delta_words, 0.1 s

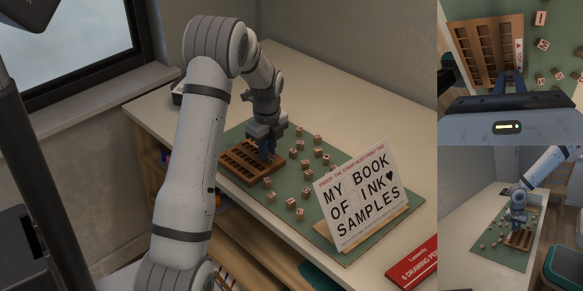R 68 831 999, 0 100 0, 78 0 63, 18. Camera 876, -5 62 78, 100 8 0

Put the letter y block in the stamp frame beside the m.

R down 1 open 12
